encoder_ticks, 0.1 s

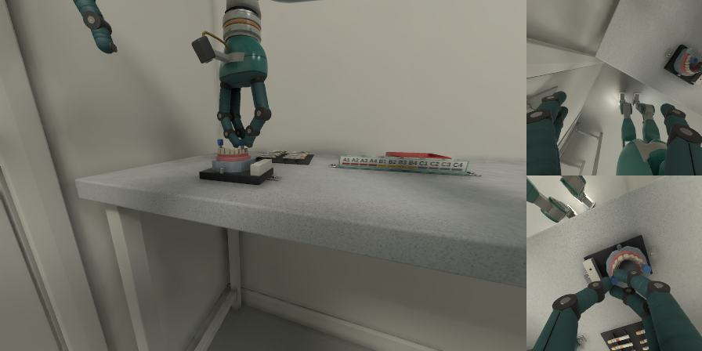R joints 127 43 -79 89 104 -90 28, 508 -9 72, 0 1 -100, 69 72 1, 0, tips 0 -10 145, 12 8 147, -12 0 144. L joints 162 -17 111 107 62 99 -146, 451 231 192, 0 0 -100, 0 -100 0, 126, tips 0 75 145, 12 -74 147, -12 -74 147. Torso joints 370. Base. Camera 186 -10 83, 96 -10 -24, -11 -99 0
3495,2543,1150,3066,3234,1019,2363,0,0,-10,145,12,8,147,-12,0,144,3890,1858,3313,3261,2750,3178,383,126,0,75,145,12,-74,147,-12,-74,147,370,0,0,2048

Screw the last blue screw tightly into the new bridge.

3509,2550,1131,3076,3244,1033,2699,0,0,-2,141,12,-4,142,-12,-1,143,3891,1858,3312,3260,2749,3179,384,126,0,75,145,12,-74,147,-12,-74,147,370,0,0,2048
